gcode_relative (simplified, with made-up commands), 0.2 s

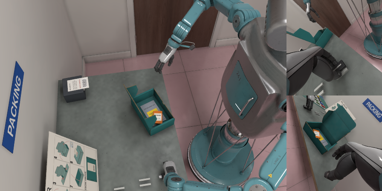R 387 -301 143, 4 -4 -100, 87 50 1, 57, tips 15 11 125, 21 83 125, 4 83 125. L 491 228 24, 5 -1 -100, 5 100 -1, 24, tips 15 -27 124, 21 -65 125, 4 -65 125. Base. Camera 649 545 1211, -9 -54 -84, -98 19 -2

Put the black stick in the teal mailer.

T1 G91 G1 X0.0 Y0.0 Z0.0 A0.0 B0.0 C0.0 S56.7
T2 G91 G1 X0.0 Y0.0 Z0.0 A0.0 B0.0 C0.0 S8.9
